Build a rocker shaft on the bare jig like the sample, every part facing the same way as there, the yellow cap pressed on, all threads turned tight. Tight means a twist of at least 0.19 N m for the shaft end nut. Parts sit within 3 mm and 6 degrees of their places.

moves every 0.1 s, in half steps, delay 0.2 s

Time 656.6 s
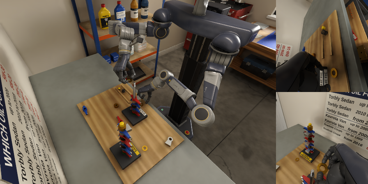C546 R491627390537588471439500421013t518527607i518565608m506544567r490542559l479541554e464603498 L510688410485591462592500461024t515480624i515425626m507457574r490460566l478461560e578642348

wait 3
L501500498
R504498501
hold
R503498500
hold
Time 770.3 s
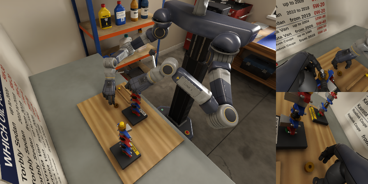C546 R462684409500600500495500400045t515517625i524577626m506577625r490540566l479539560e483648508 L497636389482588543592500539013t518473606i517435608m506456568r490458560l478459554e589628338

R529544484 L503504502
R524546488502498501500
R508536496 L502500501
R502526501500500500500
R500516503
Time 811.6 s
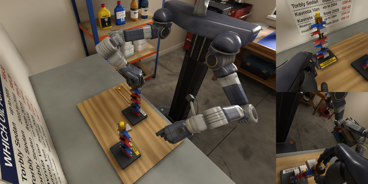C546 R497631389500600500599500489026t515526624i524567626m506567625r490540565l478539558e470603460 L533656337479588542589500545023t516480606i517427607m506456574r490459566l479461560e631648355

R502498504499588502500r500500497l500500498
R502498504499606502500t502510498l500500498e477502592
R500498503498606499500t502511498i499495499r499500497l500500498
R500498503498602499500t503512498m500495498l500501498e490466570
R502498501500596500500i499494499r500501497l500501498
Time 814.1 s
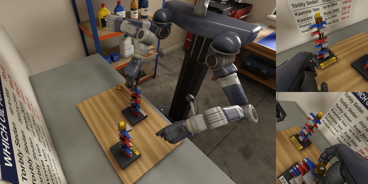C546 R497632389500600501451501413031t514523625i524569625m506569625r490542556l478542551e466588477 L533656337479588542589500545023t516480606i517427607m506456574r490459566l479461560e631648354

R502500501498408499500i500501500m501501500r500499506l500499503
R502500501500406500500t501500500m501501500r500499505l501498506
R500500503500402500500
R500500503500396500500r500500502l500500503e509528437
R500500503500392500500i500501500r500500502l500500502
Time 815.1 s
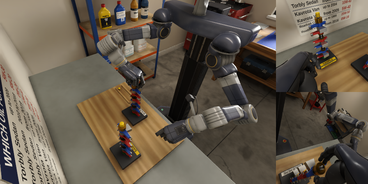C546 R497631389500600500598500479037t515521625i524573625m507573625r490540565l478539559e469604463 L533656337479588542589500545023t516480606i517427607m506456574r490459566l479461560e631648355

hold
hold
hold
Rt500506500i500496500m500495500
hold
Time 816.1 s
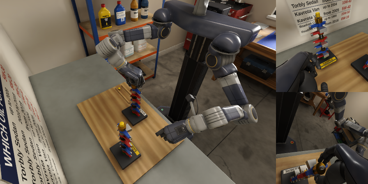C546 R497631389500600500599500489028t515525625i524569625m507567626r490540566l479539559e470604460 L533656337479588542589500545023t516480606i517427607m506456574r490459566l479461560e631648355

Rt501507499i500497499m500497499r500500499
Rt501511498i499496499m500495499r500500497l500500498
Ri499495499l501500497
R500500503499524502500m500495498r500500497
R500500503499568502500t501508498r500500497l501501498e478508563
R499500504500598500500r500500497l500500498
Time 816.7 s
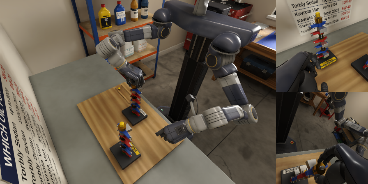C546 R497631389500600501599500487025t515525624i524566626m506565626r490540563l479539557e469604462 L533656337479588542589500545023t516480606i517427607m506456574r490459566l479461560e631648355

R499500504498606499500e479494589
R499498504497604500500t502510498i499495499m499495498r500500497l500500498
R502498504499600502500t502511498i499494499m499494498l500501498e492460564
R502498504500596500500t503512498r500501498l500501498 Le502494497
R500498503498592499500i499493498r499501498l500501498
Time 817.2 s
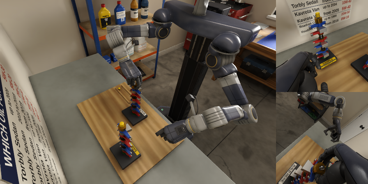C546 R497631389499600500551501414025t514526624i524566626m506566625r491540559l479540554e464600483 L533656337479588542589500545023t516480606i517427607m506456574r490459566l479461560e631648354

R500500503500590500500
R503500502500592500500r500501499l500501499e507468468
R503500502499598502500e506496438
R502500501500602500500
R502498501502606501500r499501499
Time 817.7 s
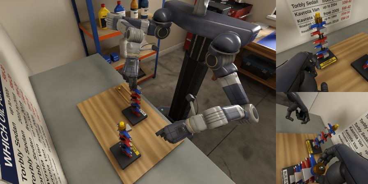C546 R497632389500600501476501403025t514526624i524566626m506565625r490541557l478541552e465588484 L533656337479588542589500545023t516480606i517427607m506456574r490459566l479461560e632647354

R503498502500580503500
R502498501500538503500e515482463
hold
hold
Rt503511497i499494499r500501500
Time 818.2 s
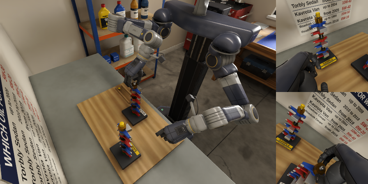C546 R497632389500600500417500445025t514526625i524566625m506565625r490542556l478542551e470583466 L533656337479588542589500545023t516480606i517427607m506456574r490459566l479461560e632647354

R502498501500506500500t501505499i500497499m500497499
R502500501500502500500t499500500i500501500m500501500r500499500
R502500501500462500500t500499500i500502500m500502500r500499500
R503500502500416500500t501498500i500503500m500503500e473534574
R499500504500400500500t501496500i500504500m500504500e473542587
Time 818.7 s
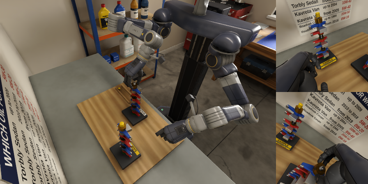C546 R497632389500600500416500446026t513525625i524566625m506566625r490542556l478542551e471583465 L533656337479588542589500545023t516480606i517427607m506456574r490459566l479461560e632647354

R498498506498402499500t500495500i500505500m500506500r500499502l500499501e481540580
R499498504498404499500t500497500m500504500r500499504l501497503
R502498501498406499500t501500500l501498505
R502500501498406499500r500500506e495560504
R500500503500406500500
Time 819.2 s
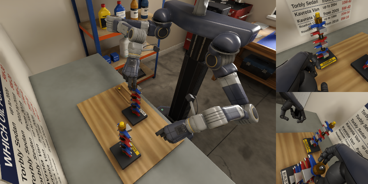C546 R497632389500600501485501401038t514520625i524572626m506573626r490540558l478540553e465593484 L533656337479588542589500545023t516480606i517427607m506456574r490459566l479461560e632647354

R500500503499404502500r500500504l500500502
R502500501499396502500m501500500l500500502
R502498501500392500500r500500502e515512419
R502498501500390500500l500500502e520482413
R500498503497396500500
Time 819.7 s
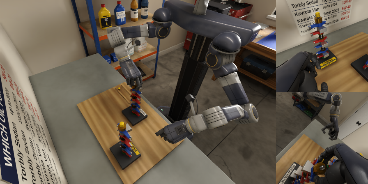C546 R497632389500600501576500435037t515521625i524573626m506573625r490540565l478539558e466607472 L533656337479588542589500545023t516480606i517427607m506456574r490459566l479461560e632647355

R500498503497434500500
Rl501500500
hold
hold
hold
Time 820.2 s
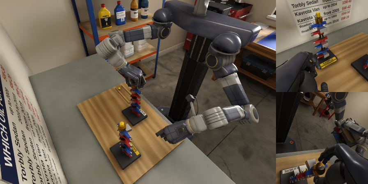C546 R497632389500600499599500490037t515521625i524573626m507573625r490540566l479539559e470604460 L533656337479588542589500545023t516480606i517427607m506456574r490459566l479461560e632647354

hold
Rt500506500i500494500m500495500
hold
Rt500506500i500494500m500494500
Rt500501500i500494500m500494500
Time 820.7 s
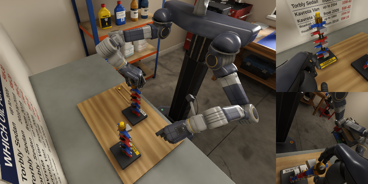C546 R497632389500600500599500489035t515522625i524572626m507572626r490540566l479539559e470604460 L533656337479588542589500545023t516480606i517427607m506456574r490459566l479461560e632647354

Rt500502500i500498500m500499500
Rt501506499i500497499m499498499r500500499
Rt501512497i499496498m499497498r500500497l500500498
Rt501514496i499494498m500495498
R500498503500524500500r500500497l501500497e492500521
R502498504500568500500i499492498m500494498r500500497
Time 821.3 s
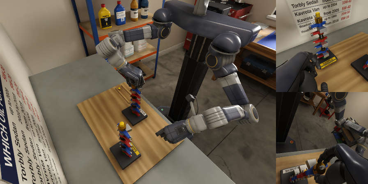C546 R497632389500600500599500489026t515526625i524567625m506567625r490540564l479539558e470604460 L533656337479588542589500545023t516480606i517427607m506456574r490459566l479461560e632647354

R502498504500598500500r500500497l501501498e475506588
R500498503500606500500r500500497l500500498
R500498503500604500500e486474579
R502498501498600499500t503513497r500501497l500500498
R502498501498596499500
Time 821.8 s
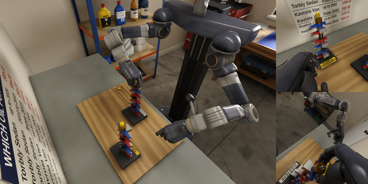C546 R497632389499600501566501425025t514527624i524566625m506566625r490540560l479539555e465604476 L533656337479588542589500545023t516480606i517427607m506456574r490459566l479461560e632647355

R502498501500592500500e503434522
R502498501500590500500r500501498l500501498
R502498501500594500500e507466468
R502498501500598500500e506494438
R502498501498602499500r499501499l500501499
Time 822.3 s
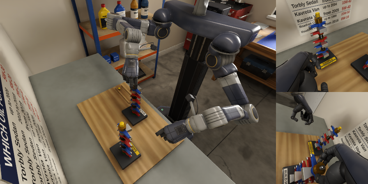C546 R497632389499600501476501403025t514526624i524566625m506566625r490541557l478540552e465588484 L533656337479588542589500545023t516480606i517427607m506456574r490459566l479461560e632647354

R502498501500606500500
R502496501500580500500
R502496501500538500500
R499498502500510500500
hold
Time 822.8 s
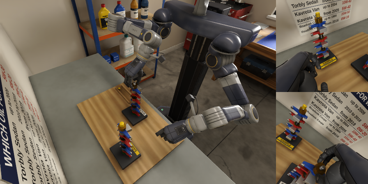C546 R497632389500600500418500443024t513526624i524566625m506566625r490542556l478541551e470584467 L533656337479588542589500545023t516480606i517427607m506456574r490459566l479461560e632647354

Rt504513497i499495498r500501500
R502498501503504500500t502506499i499497499m500498499
R502498501501510498500t499500500i500501500m500501500r500499500
R500498503500484500500t500498500i500501500m500502500r500499500e493500520
R500500503500438500500t500497500i500503500m500503500
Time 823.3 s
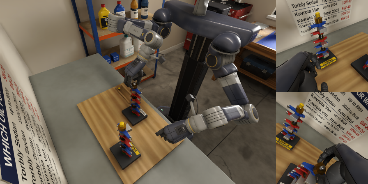C546 R497632389500600500415500447026t513525625i524566625m506567625r490543556l478541551e471583465 L533656337479588542589500545023t516480606i517427607m506456574r490459566l479461560e632647354

R499500504501408498500t500497500i500504500m500504500
R498500506501400498500t500496500i500505500m500505500r500499502l500499502e475552581
R499498504498400499500t501498500i500504500r500499503l501498505
R502498501498404499500r500499507l500499504
R502498501498406499500r500499506
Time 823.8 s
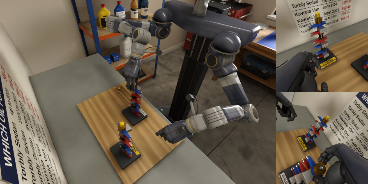C546 R497632389500600501467501406036t513521625i524571625m506572625r490541557l478541552e466590479 L533656337479588542589500545023t516480606i517427607m506456574r490459566l479461560e632647354

R502498501498406499500l500500502e499552494
R500500503499404502500r500500502
R500500503499400502500r500500502
R500498503498414499500r500500502l501500502e509520447
R503500502498454499500
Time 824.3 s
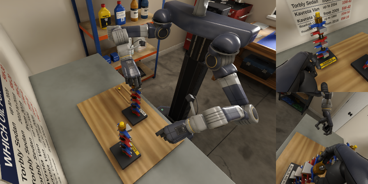C546 R497632389499600501553501415037t514520625i524572625m506573625r490540564l478540556e464605482 L533656337479588542589500545023t516480606i517427607m506456574r490459566l479461560e632648354

R502500504499486502500
Rl500500501
R500498503l500500501
Rt501506500i500496500m500495500l500499501
hold
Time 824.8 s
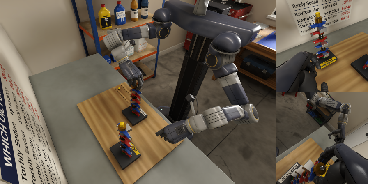C546 R497632389500600500576500435037t514520625i524572625m506573625r490540566l479540558e466608475 L533656337479588542589500545023t516480606i517427607m506456574r490459566l479461560e632647355

Rt500505500i500496500m500495500
Rt500500499i500496500m500495500
Rt500499500i500496500m500495500
Ri500498500m500498500
Rt501506499i499500500m500499499
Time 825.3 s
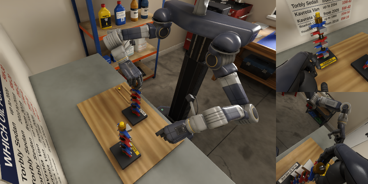C546 R497632389500600500576500435028t515524624i524567625m506567626r490540566l478539559e466608475 L533656337479588542589500545023t516480606i517427607m506456574r490459566l479461560e632647354

Rt501511498i499498500m500498499r500501498l501501498
Rt501514497i499496499m500496498r500500497
Rt501512497r500500497l501501497
R500498503500516500500t501512497i499494498m500494498r500500497
R500498503500554500500r500500497l500500498
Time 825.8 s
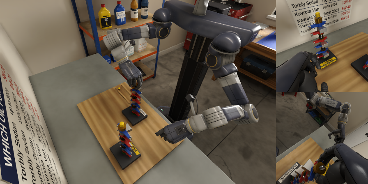C546 R497632389500600500576500435025t515526624i524567625m506566625r490540563l479540557e466608475 L533656337479588542589500545023t516480606i517427607m506456574r490459566l479461560e632647354

R500498503500584500500r500500497l500500498e491474553
R502498504500592500500r500500497l500500498
R502498504500594500500
R502498501500594500500t502511498r500501497l500501498
R502498501500594500500
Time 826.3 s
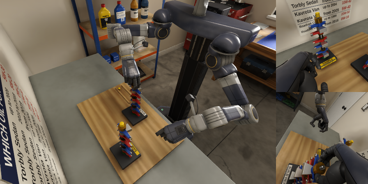C546 R497632389500600501516501401025t514526624i523567625m506566625r490540559l479540554e464600485 L533656337479588542589500545023t516480606i517427607m506456574r490459566l479461560e632647354

R502498501500596500500e510432463
R502498501500598500500r500501499l500501499
R502498501500598500500
R502498501498588499500e528462421
R502498501500554500500t505512497r499501499l500500499
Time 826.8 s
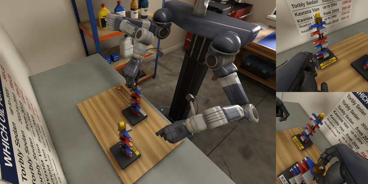C546 R497632389500600501433500426025t512526624i523566625m506565625r490542557l478542552e468584473 L533656337479588542589500545023t516480606i517427607m506456574r490459566l479461560e632647354

R500498503500520500500
hold
Rt507512497i500496499r500501500
Rt505509499i500497500m500496499
R503498500500506500500t501502500i500499500m500499500r500500499
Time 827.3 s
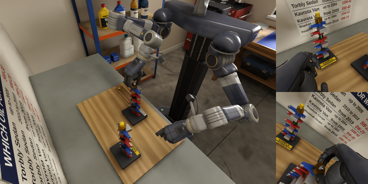C546 R497632389500600500417500444024t512526624i523566625m506565625r490542556l478542551e471581467 L533656337479588542589500545023t516480606i517427607m506456574r490459566l479461560e632647354

R503498500500504500500t499499500i499501500m500501500r500499500
R502500501501474498500t499498500i499502500m500503500
R502500501501442498500t500497500i500504500m500504500
R501500506500428500500t501496500i500505500m500505500l500500501e476532567
R500500507498426499500t502497500m500505500r500500503l500499503
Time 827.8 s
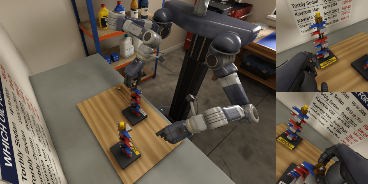C546 R497632389500600501429501429030t511523625i523568625m506568625r490542556l478542551e469583471 L533656337479588542589500545023t516480606i517427607m506456574r490459566l479461560e632647354

R501500506498424499500t503499500i500502500r500499504e484542558
R502498501498432499500r500499507l501498505
R500498500500460500500l501500504
Rt501500500r500499504
Rr500500502l500500502
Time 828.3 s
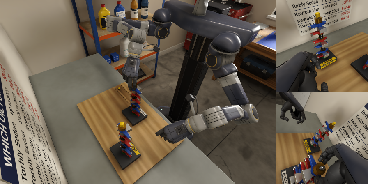C546 R497632389500600500480500402037t514521625i523572625m506573626r490541562l478540555e465592483 L533656337479588542589500545023t516480606i517427607m506456574r490459566l479461560e632647354

R502498504i500501500r500500502
hold
Rl500500501
hold
R502498504l501500501
hold
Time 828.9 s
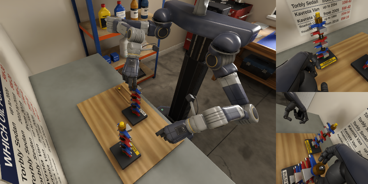C546 R497632389500600501482501402037t515521625i523573625m506573626r490540566l478540558e465593484 L533656337479588542589500545023t516480606i517427607m506456574r490459566l479461560e632647354

Rl501499501
hold
Rt500501500m500499500
Rt500506500i500496500m500495500
R500500503
Rt500505500i500496500m500494500
Rt500505500i500496500m500494500
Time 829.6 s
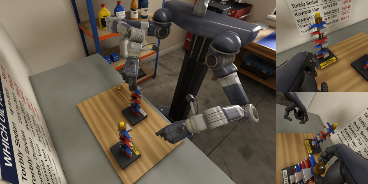C546 R497631389500600501482501402032t515524625i523571625m506570626r490540566l479539560e465593484 L533656337479588542589500545023t516480606i517427607m506456574r490459566l479461560e632647354

Rt500499500i500496500m500499500
Rt500502499i501500500m500498499
Rt501515496i499495499m500493497r500500499l500500499
Rt503526492i499490497m499487495r500500497l500500497
Rt503529490i498487496m499486494l501500497
Ri498486496m499485494r500500497
Rt502524492i498489497m500487495r500500497l501501497
Rt502522493m500488496
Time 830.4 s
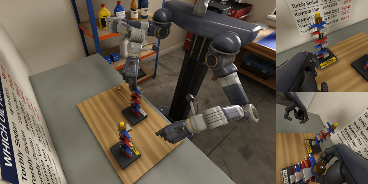C546 R497632390500600501482501402023t515528624i524567625m506566625r490540563l479539557e465593484 L533656337479588542589500545023t516480606i517427607m506456574r490459566l479461560e632647354

Rr500500497l500500498
Rr500501497l500500498
R502498501500526500500e500504483
R502500501500566500500e505490456
R500500503500594500500t504526491i499488497m500486495r500501498l500501498
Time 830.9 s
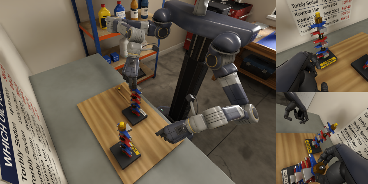C546 R497632389500600501474501403023t514528624i524567625m506566626r490541558l479540553e465593482 L533656337479588542589500545023t516480606i517427607m506456574r490459566l479461560e632647354

R499500502500606503500t507529489i498487496m500484493e527444413
R498498503499584502500t510531487i497486495m499482492e530452425
R502496501497540500500t512531488i497485495m499485493r499501499l500501499
R502496501500512500500t514531488
Rt516531488
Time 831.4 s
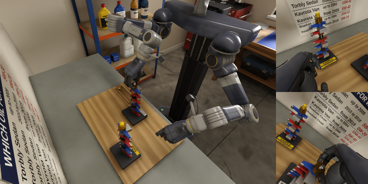C546 R497632390500600500418500443020t507530623i524566625m506564625r490542557l479541551e469584467 L533656337479588542589500545023t516480606i517427607m506456574r490459566l479461560e632647354

hold
Rt509516496i498492498m500492497
Rt499500500i499500500m500500501
Rt500499500i500501500m500501500
R502498501t500498500i500503500m500503500
Rt501497500i500504500m500504500
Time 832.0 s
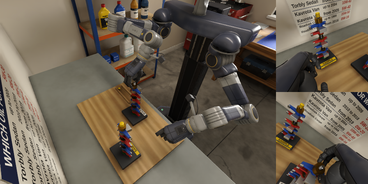C546 R497632389500600500417500445024t506527624i524567625m506565626r490542556l478542551e470583466 L533656337479588542589500545023t516480606i517427607m506456574r490459566l479461560e632647354

Rt503492500i500508500m500508500r500499502l500499501
Rt507491500i500505500r501497503l501497503
Rt507494500r500498506l501498505
Rt505499501i499500500r500499504
Rr500500503l500500502
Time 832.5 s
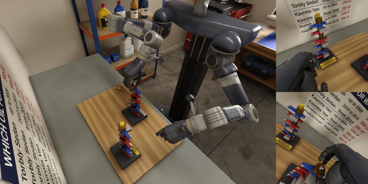C546 R497631389500600500417500445040t511519624i525574625m506573626r490540558l478539553e470583466 L533656337479588542589500545023t516480606i517427607m506456574r490459566l479461560e632647354

Rt501501500r500500502l500501503
Rr500500502
Rt501500500r500500502
Rr500500502l500500501
Rr500500502
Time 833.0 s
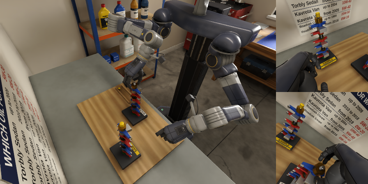C546 R497632389500600500417500445040t515519624i524574625m506574626r490540564l478540558e470583466 L533656337479588542589500545023t516480606i517427607m506456574r490459566l479461560e632647354

R500494503i500501500m501501500l500499501
R500484503
R500476507500498500500
R495470514500496500500
R486480529500488500500e488494546
R475502551498474499500e478512583
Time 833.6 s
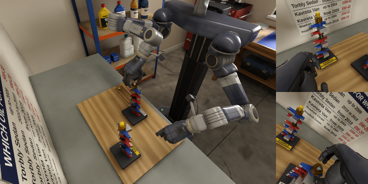C546 R497628390500600501417500444041t515519624i524575625m507575626r490540566l478539559e470582466 L533656337479588542589500545023t516480606i517427607m506456574r490459566l479461560e632647354

R468524561498466499500e474534603
R468536561500464500500
R471540556500462500500
R476540549500462500500
R477542545500462500500
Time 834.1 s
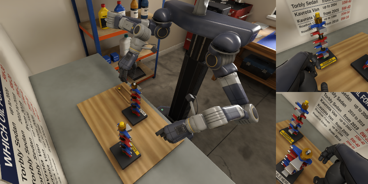C546 R489632403500600500435500424041t515519624i524575625m507575626r490540566l478539559e465587487 L533656337479588542589500545023t516480606i517427607m506456574r490459566l479461560e632647354

R477542545500462500500e515550588
R477542545500462500500e521548583
R478542543500462500500e525550571
R479544542500462500500e528548563
R479542542500462500500e530544554
